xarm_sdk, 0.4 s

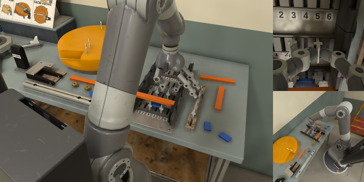R 527 70 65, 1 -7 -100, 24 -97 7, 3, tips 0 -15 176, 30 115 165, 0 11 178, -30 115 165. Base. Camera -173 -279 672, 62 47 -63, 60 -80 0
arm.set_servo_cartesian([527.2, 70.2, 64.8, 176.0, 0.1, 14.2])
arm.set_gripper_position(17)
arm.move_thumb(0.0, -14.8, 175.8)
arm.move_index(30.3, 115.3, 164.5)
arm.move_middle(0.0, 11.5, 177.8)
arm.move_ring(-30.3, 115.3, 164.5)
base.move(0.0, 0.0, 0.0)

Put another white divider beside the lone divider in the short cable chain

arm.set_servo_cartesian([527.4, 70.1, 62.7, 176.0, 0.1, 14.1])
arm.set_gripper_position(49)
arm.move_thumb(0.0, -18.4, 175.9)
arm.move_index(30.3, 115.0, 164.7)
arm.move_middle(0.0, 14.5, 178.1)
arm.move_ring(-30.3, 115.0, 164.7)
base.move(-0.1, 0.0, 0.0)
